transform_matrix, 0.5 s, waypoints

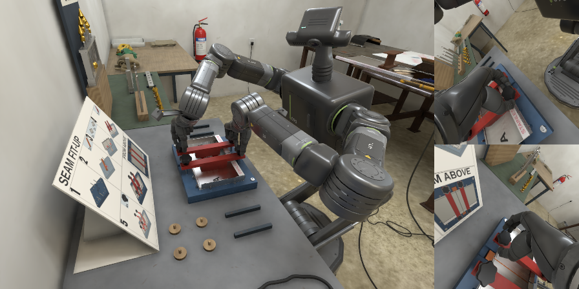R 567 -40 897, 1 0 -100, 13 -99 0, 45, tips 14 17 124, 25 77 125, 6 77 125, -10 41 59, -22 40 53. L 377 41 896, 0 0 -100, 20 98 0, 32, tips 16 -24 124, 24 -72 126, 6 -72 126, -10 -43 56, -22 -42 51. Base. Camera 677 658 1353, -28 -79 -55, -95 32 2
right matrix: 0.991 0.133 0.005 0.567 0.133 -0.991 0.002 -0.040 0.005 -0.001 -1.000 0.897; gripper: 0.045; thumb: 0.014 0.017 0.124; index: 0.025 0.077 0.125; middle: 0.006 0.077 0.125; ring: -0.010 0.041 0.059; little: -0.022 0.040 0.053
left matrix: -0.980 0.201 0.001 0.377 0.201 0.980 0.001 0.041 -0.001 0.001 -1.000 0.896; gripper: 0.032; thumb: 0.016 -0.024 0.124; index: 0.024 -0.072 0.126; middle: 0.006 -0.072 0.126; ring: -0.010 -0.043 0.056; little: -0.022 -0.042 0.051
base: 0.000 0.000 0.000

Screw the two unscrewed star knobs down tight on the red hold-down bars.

right matrix: 0.999 0.032 -0.002 0.566 0.032 -0.999 0.000 -0.041 -0.002 0.000 -1.000 0.897; gripper: 0.046; thumb: 0.014 0.015 0.124; index: 0.024 0.077 0.125; ring: -0.010 0.040 0.064; little: -0.021 0.039 0.058
left matrix: -0.951 0.310 -0.002 0.376 0.310 0.951 -0.004 0.041 0.001 -0.004 -1.000 0.896; gripper: 0.046; thumb: 0.015 -0.017 0.124; index: 0.024 -0.078 0.126; middle: 0.006 -0.078 0.125; ring: -0.010 -0.041 0.060; little: -0.022 -0.041 0.054
